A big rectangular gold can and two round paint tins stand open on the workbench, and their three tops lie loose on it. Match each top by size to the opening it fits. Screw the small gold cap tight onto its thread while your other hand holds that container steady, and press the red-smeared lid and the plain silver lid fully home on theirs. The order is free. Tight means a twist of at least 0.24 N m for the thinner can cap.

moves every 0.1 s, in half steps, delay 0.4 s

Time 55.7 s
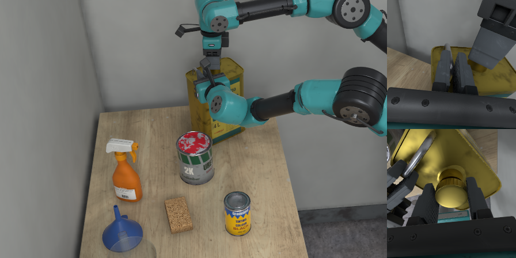C540 R498749617500600500510500599042 L488749605465507593594499535009

hold
R500506500500528500500
R500506500500560500500
R500506500500584500500
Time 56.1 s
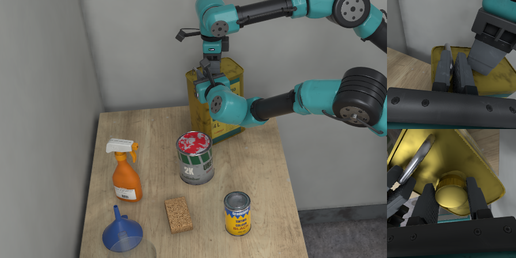C540 R498752617500600500510500599042 L487749605465507593594498535009

R500506500500598500500
R500504500500604500500
R500504500498606500500
R500504500498608500500
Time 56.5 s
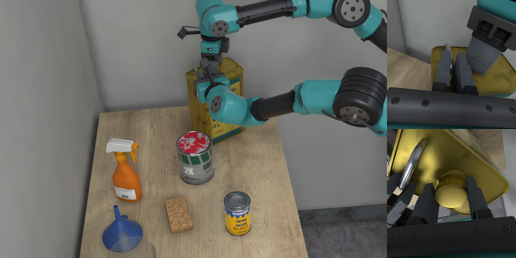C540 R498752617500600500532500595042 L487749605465507593594499535009

R500504500498606500500
R500504500498606500500
R500504500498606500500
R500504500498606500500
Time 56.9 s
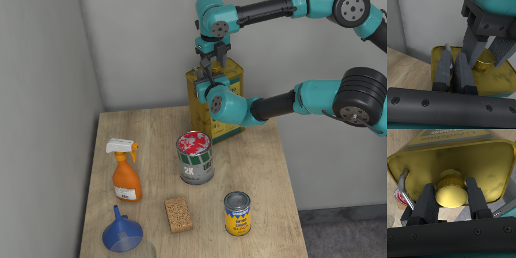C540 R498752617500600500589500546042 L487749605465507593594499535009

R500504500498606500500
R500502500498606500500
R500502500498606500500
R500502500498606500500
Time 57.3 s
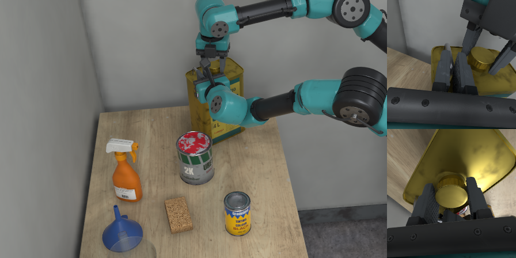C540 R498752617500600500595500468042 L487749605465507593594499535009

R500502500498606500500
R500502500500608502500
R500502500500606502500
R500502500498604500500
